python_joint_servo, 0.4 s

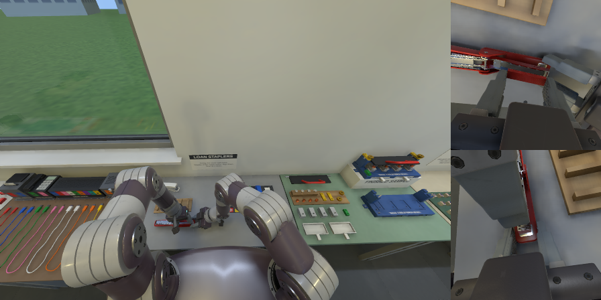R joints -35 61 45 71 -57 -45 3, 338 166 19, 1 73 -68, 100 0 1, 33. L joints 10 13 81 76 34 13 -40, 330 210 62, 1 -13 -99, 6 -99 13, 56. Torso joints 794. Base. Camera 23 -1 893, 71 -2 -70, -3 -100 0
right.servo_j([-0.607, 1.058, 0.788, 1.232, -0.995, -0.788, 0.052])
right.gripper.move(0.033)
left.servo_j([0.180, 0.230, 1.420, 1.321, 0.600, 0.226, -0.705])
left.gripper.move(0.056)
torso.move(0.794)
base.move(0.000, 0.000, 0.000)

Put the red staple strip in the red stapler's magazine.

right.servo_j([-0.608, 1.062, 0.790, 1.228, -0.990, -0.784, 0.044])
right.gripper.move(0.000)
left.servo_j([0.180, 0.236, 1.437, 1.299, 0.614, 0.223, -0.720])
left.gripper.move(0.052)
